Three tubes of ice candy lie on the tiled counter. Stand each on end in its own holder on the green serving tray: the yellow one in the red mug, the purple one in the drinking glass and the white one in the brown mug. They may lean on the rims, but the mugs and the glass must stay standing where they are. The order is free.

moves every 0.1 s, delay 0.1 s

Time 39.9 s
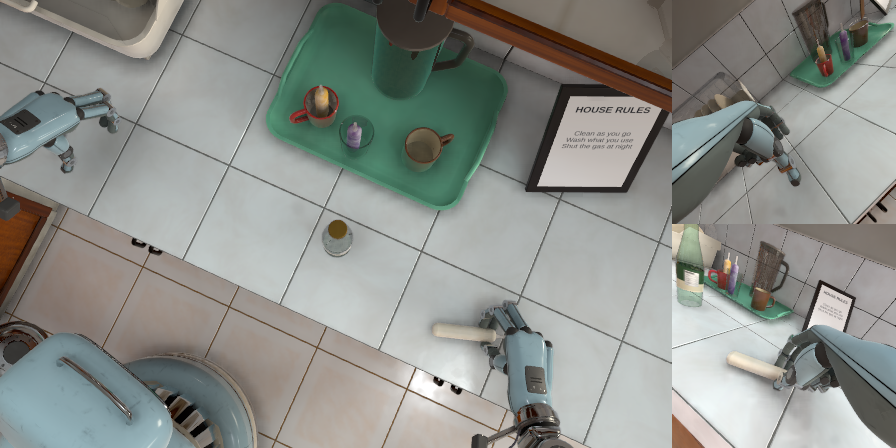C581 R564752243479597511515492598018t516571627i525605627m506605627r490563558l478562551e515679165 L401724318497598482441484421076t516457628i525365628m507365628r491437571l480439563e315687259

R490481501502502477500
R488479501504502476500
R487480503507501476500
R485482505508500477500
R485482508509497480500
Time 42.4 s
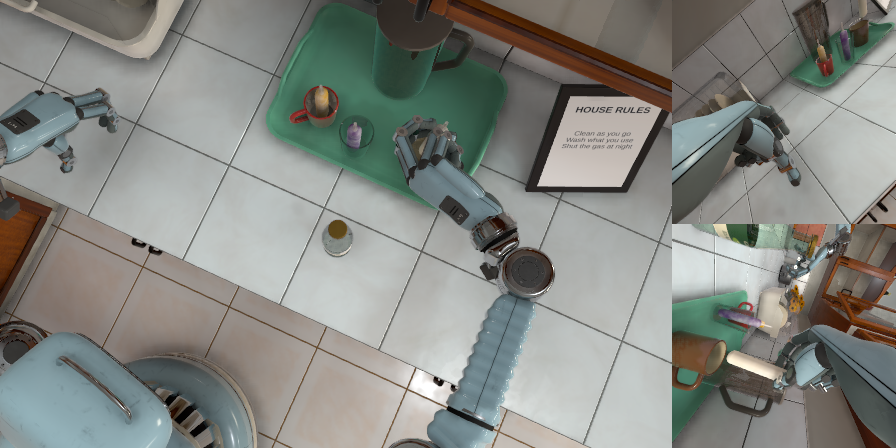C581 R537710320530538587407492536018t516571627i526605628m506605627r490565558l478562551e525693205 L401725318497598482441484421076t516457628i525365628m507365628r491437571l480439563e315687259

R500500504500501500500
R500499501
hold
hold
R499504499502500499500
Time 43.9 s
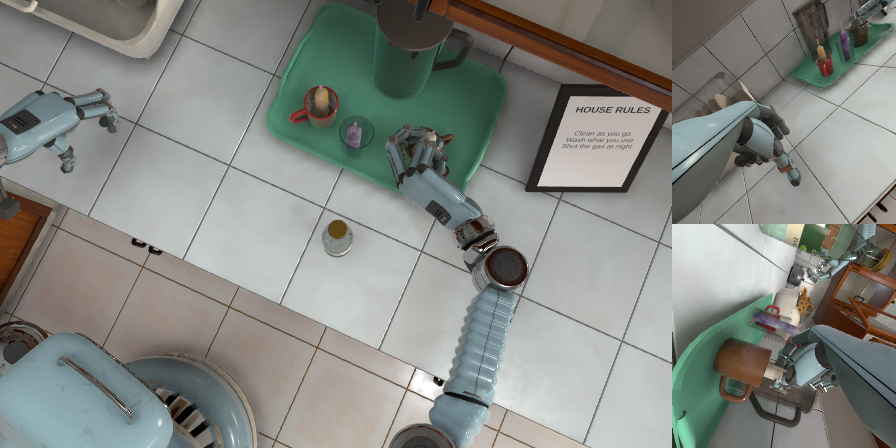C581 R536732321531532590407491536018t516571627i526605628m506605627r490565558l478562551e530704202 L401724318497598482441484421076t516457628i525365628m507365628r491437571l480439563e315687259

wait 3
Rt502513495i499492498m500492498
R500499500t501504499i500497500m500497500
Rt500499500i500501500m500501500
Rt500497500i500503500m500503500
Rt500497502i500505500m500505500
Rt500494499i500510500m500511500r500499506l501499505
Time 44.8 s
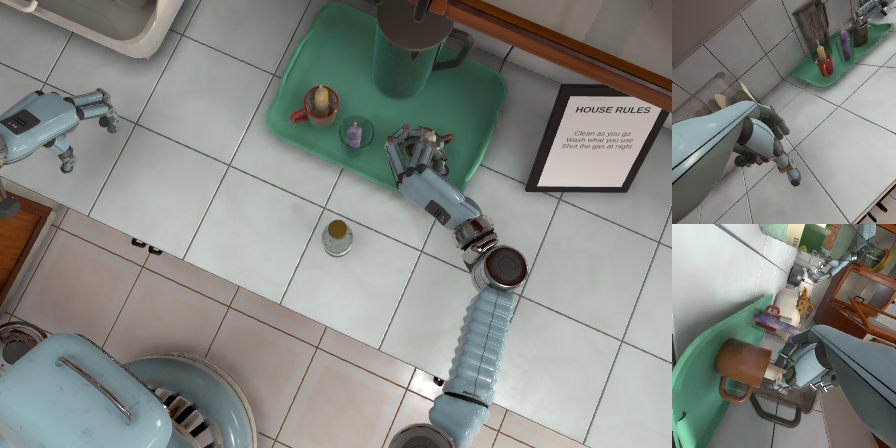C581 R536732321531532589407491536023t516568627i526607628m506607627r490565558l478562551e530704203 L401724318497598482441484421076t516457628i525365628m507365628r491437571l480439563e315687259

Rt500496499i500508500m500508500r500499505l501499504
Rt500499499i500504500m500504500r500499510l501499508
Rt499496499r500500505l501500504
Rt500501498r500501505l501501504
Rr500500503l501500502
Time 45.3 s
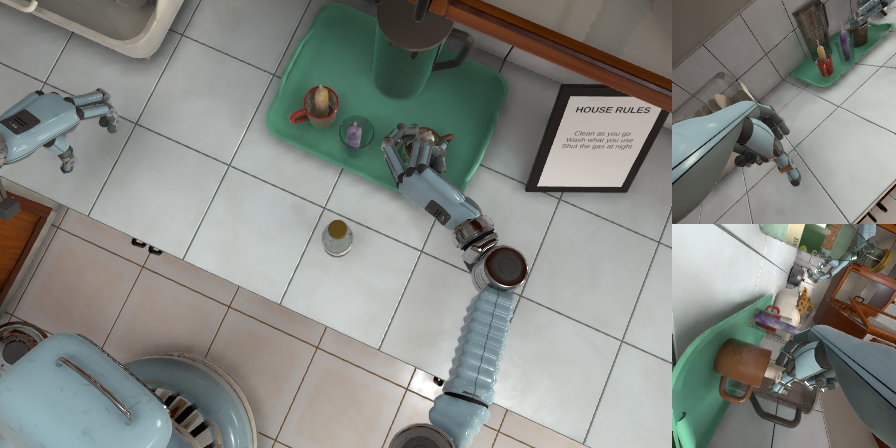C581 R536732321531532589407491536037t516562628i526615628m506615627r491563567l479561559e530704203 L401724318497598482441484421076t516457628i525365628m507365628r491437571l480439563e315687259

Rr500500503l501500502
Rl501500502
Rt500501500r500500502l501500502
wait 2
R498495495501500500500t500488501i500512500m501512500
R496489488t500478501i500522500m501521500
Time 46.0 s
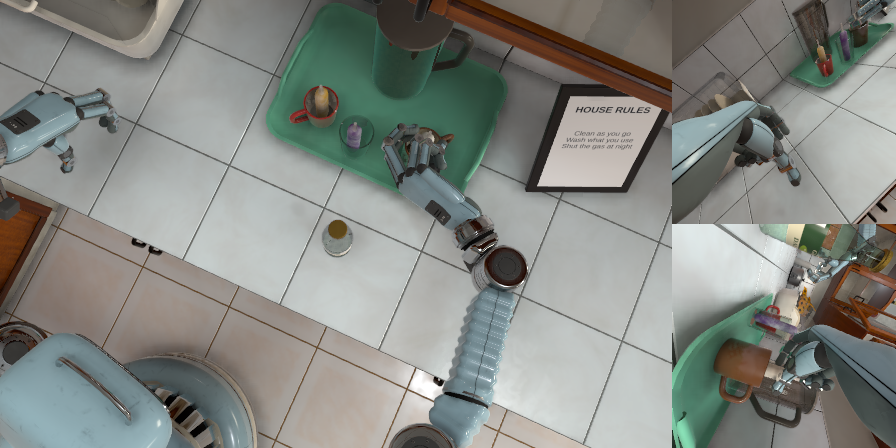C581 R536732321531532590407491536035t516563627i526615628m506615627r491563571l479561562e530704201 L401725318497598482441484421076t516457628i525365628m507365628r491437571l480439563e315687259

R494481479500500501500t500480500i500520499
R493475472500501504500
R495473468500503511500
R500475469500505518500
R505480473501506522500
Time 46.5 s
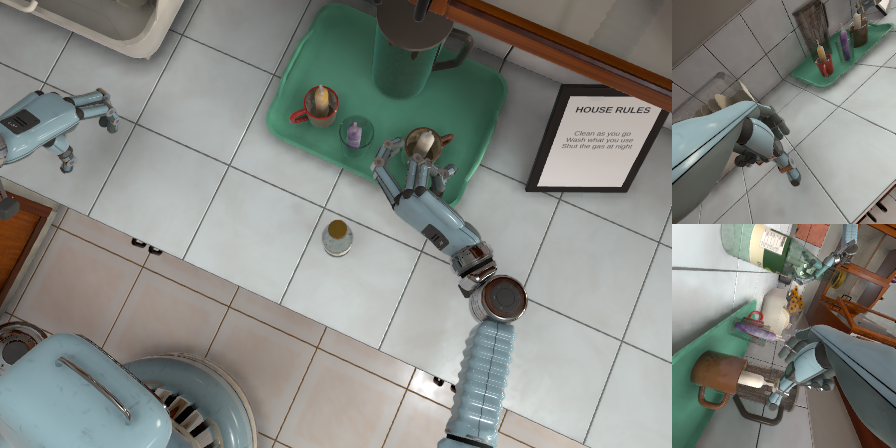C581 R534720307531535588410480539077t516543627i526636627m507636627r491563571l479561562e531700183 L401724318497598482441484421076t516457628i525365628m507365628r491437571l480439563e315687260

R509485476501506523500
R513489478501506522500
R515491480501506522500
R514492481501505520500
R513493483501504518500
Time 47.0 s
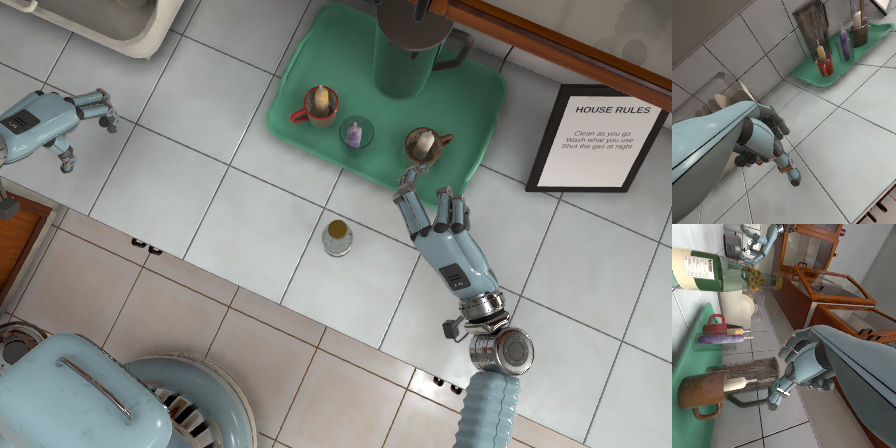C581 R540713294524546586433444549077t516543627i526637627m507636627r491563571l479561562e530702169 L401724318497598482441484421076t516457628i525365628m507365628r491437571l480439563e315687259

R510493485500504514500
R507493487500503509500
R504494491500502505500
R502497495
R500498498500500501500
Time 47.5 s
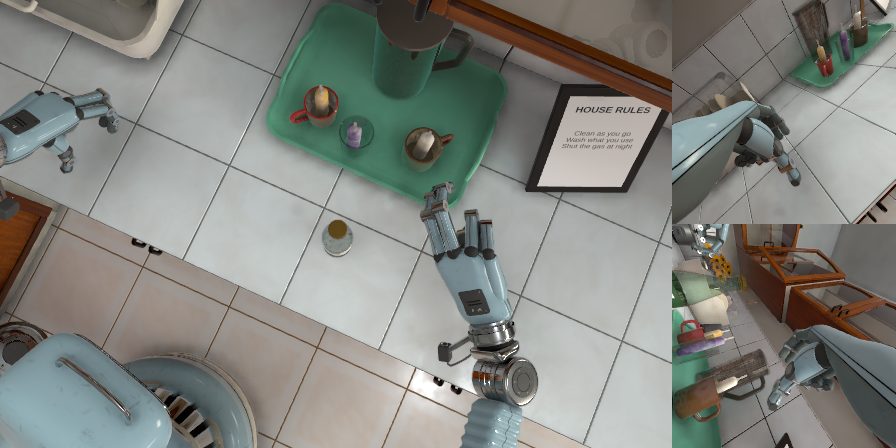C581 R544710288519550584448432552077t516543627i526637627m507636627r491563571l479561562e529703163 L401724318497598482441484421076t516457628i525365628m507365628r491437571l480439563e315687259

hold
hold
hold
hold
hold
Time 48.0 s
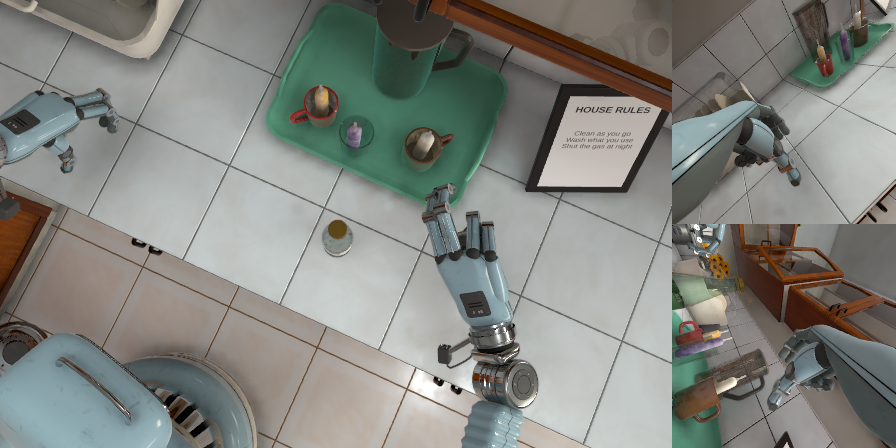C581 R544710287519550584448432552077t516543627i526637627m507636627r491563571l479561562e529703163 L401724318497598482441484421076t516457628i525365628m507365628r491437571l480439563e315687259

hold
hold
hold
hold
hold
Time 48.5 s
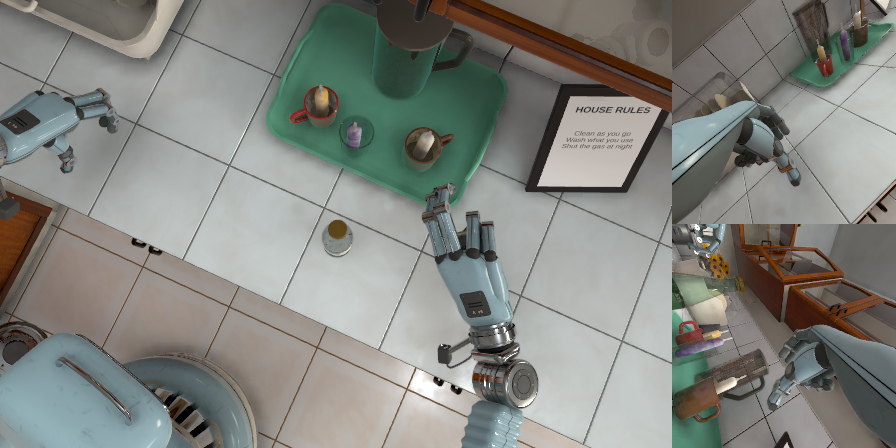C581 R544710287519550584448432552077t516543627i526637627m507636627r491563571l479561562e529703163 L401724318497598482441484421076t516457628i525365628m507365628r491437571l480439563e315687259

done
